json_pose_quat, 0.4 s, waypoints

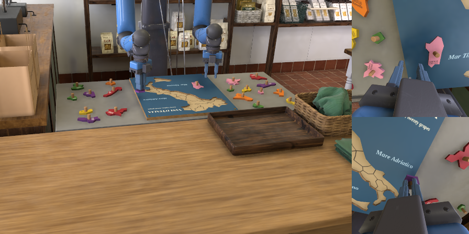R 412 -232 55, 0 -1 -100, 48 -88 1, 12. L 337 156 46, 0 0 -100, -41 -91 0, 37. Base. Camera 2019 -691 719, -84 33 -44, 35 94 4
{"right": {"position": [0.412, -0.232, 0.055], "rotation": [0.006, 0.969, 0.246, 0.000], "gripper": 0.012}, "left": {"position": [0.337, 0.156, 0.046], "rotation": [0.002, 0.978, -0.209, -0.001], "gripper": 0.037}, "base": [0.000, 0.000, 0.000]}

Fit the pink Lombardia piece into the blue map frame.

{"right": {"position": [0.417, -0.157, 0.055], "rotation": [0.002, 0.853, 0.522, -0.001], "gripper": 0.000}, "left": {"position": [0.330, 0.226, 0.046], "rotation": [0.001, 0.933, -0.360, 0.001]}}
